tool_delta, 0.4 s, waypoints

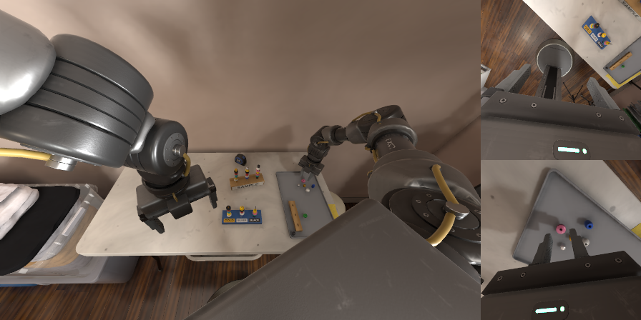R 363 727 551, 0 100 0, 73 0 -68, 34. L -117 350 160, 0 100 0, 88 0 47, 110. Base. Camera 779, 0 73 68, 100 0 0

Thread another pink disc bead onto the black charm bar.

R499500534500500500500 L500500500 B500500500
